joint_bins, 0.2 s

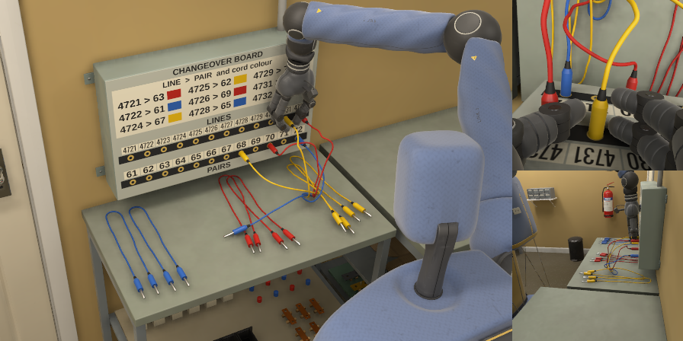R joints 123 28 -131 75 -69 29 41, 955 -314 212, 10 0 -99, -5 100 -1, 22, tips 0 -23 176, 15 22 178, -15 22 178. Torso joints 597. Base. Camera -484 616 1312, 69 -40 -60, -48 -88 3

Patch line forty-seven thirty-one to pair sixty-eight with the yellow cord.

131 130 129 132 128 126 130 37 128 129 129 128 127 128 128 127 128 128 128 128 128
